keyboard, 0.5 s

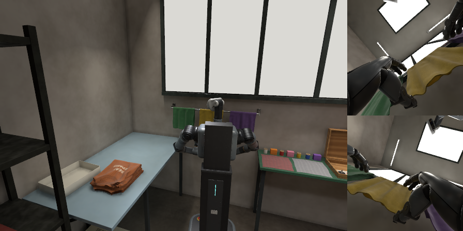R 472 720 1923, -12 -48 87, -18 -85 -50, 80, tips 17 -2 124, 28 95 125, 6 95 125, -17 95 121. L 294 716 1990, 30 -54 79, 19 84 51, 80, tips 17 2 123, 28 -95 124, 6 -95 125, -17 -96 121. Base. Camera 1680, 0 26 97, 100 1 0

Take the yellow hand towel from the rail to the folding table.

R> d12 r6 w39 q3 l1 L> d11 r6 w37 k1 q3 l1
